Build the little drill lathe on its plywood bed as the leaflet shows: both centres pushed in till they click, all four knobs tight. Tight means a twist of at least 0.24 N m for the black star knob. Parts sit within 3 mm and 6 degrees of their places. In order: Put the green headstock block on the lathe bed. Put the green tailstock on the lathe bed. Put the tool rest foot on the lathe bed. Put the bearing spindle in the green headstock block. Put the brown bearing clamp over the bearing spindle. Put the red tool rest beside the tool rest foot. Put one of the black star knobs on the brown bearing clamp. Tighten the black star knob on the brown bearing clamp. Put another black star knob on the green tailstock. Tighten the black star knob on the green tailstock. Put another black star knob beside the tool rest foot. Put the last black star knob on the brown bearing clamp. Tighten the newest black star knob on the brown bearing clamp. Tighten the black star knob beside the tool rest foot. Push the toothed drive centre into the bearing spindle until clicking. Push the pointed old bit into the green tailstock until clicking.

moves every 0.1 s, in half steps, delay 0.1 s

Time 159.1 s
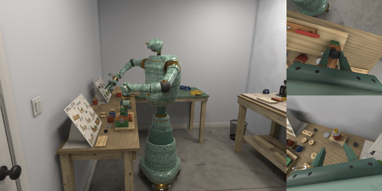C514 R402605743441564450436500577058e472540826 L469625593499600501487500401030e542567584

L501500498497608501500
L501500498497608501500
L501500498497608501500
L501500498497608501500
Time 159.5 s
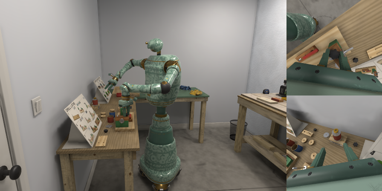C514 R402605743441564450436500577058e472540826 L469625593499600501420500440030e541569584

L501500498498610503500
L500500500498608503500
L500500500498608503500
L500500500499608502500
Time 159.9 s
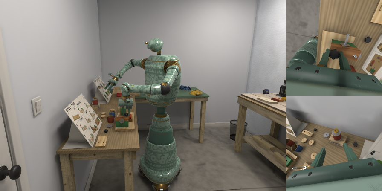C514 R402605743441564450436500577058e472540826 L469625593499600500401499517030e541571585

L500500500499608502500
L500500500501608503500
L500500500501610503500
L500500500501610503500
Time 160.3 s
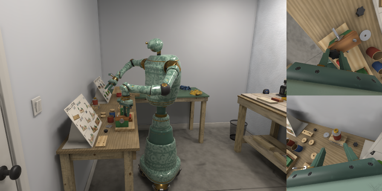C514 R402605743441564450436500577058e472540826 L469625593499600500444500583030e541573586

L500500500501608503500
L500500500501608503500
L500500500500610500500
L500500500498604499500e499514509
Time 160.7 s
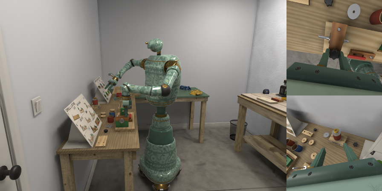C514 R402605743441564450436500577058e472540826 L469625593498600500509500600030e542574587

L501500498500568500500
hold
hold
L501500498
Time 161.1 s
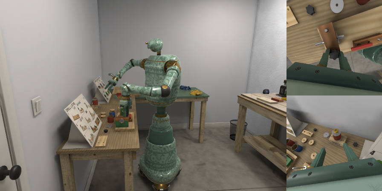C514 R402605743441564450436500577058e472540826 L469625593498600500545500589030e542576588

L501500498500506500510
hold
hold
hold
